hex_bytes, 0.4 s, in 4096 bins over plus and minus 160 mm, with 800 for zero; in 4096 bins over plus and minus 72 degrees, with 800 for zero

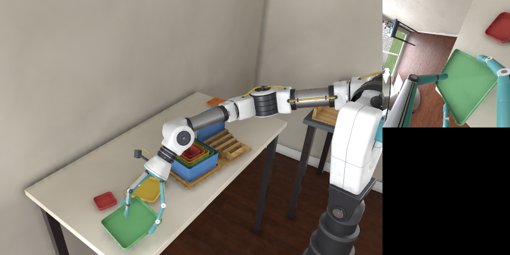R -192 751 702, -55 67 -50, 49 74 46, 107, tips 0 -2 198, 79 45 199, -76 44 199. Base. Camera 844, 0 53 85, 100 -1 0

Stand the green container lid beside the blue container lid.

87C85E4B17577F470178E800800800800800800800800800800800800
